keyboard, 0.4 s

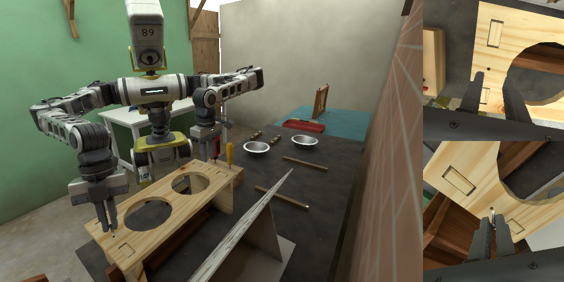R -254 357 347, 8 97 -24, 93 1 36, 8. L -28 337 628, 0 100 0, -65 0 -76, 28. Base. Camera 561, -2 40 91, 100 4 0

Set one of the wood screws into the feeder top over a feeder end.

R> a1 f9 w1 x8
